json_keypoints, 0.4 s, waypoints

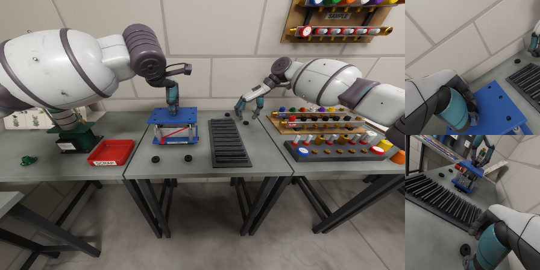R 894 -257 873, 0 1 -100, 8 100 1, 48, tips 21 24 153, 33 92 155, 9 92 154. L 774 104 977, 8 0 -100, -100 -1 -8, 11, tips 22 -41 153, 30 -74 155, 6 -71 155. Base. Head -1 37. Camera 268 -2 1229, 79 -2 -61, -2 -100 0
{"right": {"points": [894.1, -257.9, 992.8, 891.5, -291.1, 872.6, 896.8, -223.4, 872.9], "thumb": [21.4, 23.8, 153.2], "index": [33.5, 92.2, 154.6], "middle": [9.3, 92.1, 154.1]}, "left": {"points": [765.4, 103.9, 1096.4, 758.9, 103.6, 975.6, 790.0, 103.9, 978.0], "thumb": [21.7, -41.2, 153.0], "index": [29.8, -74.5, 154.6], "middle": [5.8, -71.1, 154.7]}, "base": [0.0, 0.0, 0.000], "head": [-0.025, 0.654]}

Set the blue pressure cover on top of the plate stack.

{"right": {"points": [893.7, -257.8, 993.1, 891.2, -290.9, 872.9, 896.4, -223.5, 873.2], "thumb": [21.4, 24.1, 153.2], "index": [33.4, 92.3, 154.4], "middle": [9.3, 91.5, 154.3]}, "left": {"points": [762.0, 103.8, 1082.9, 761.2, 104.1, 962.5, 781.1, 104.2, 964.0], "thumb": [24.7, -67.5, 142.8], "index": [29.1, -57.2, 147.9], "middle": [6.5, -61.3, 150.3]}, "base": [0.1, 0.1, 0.000], "head": [-0.026, 0.654]}
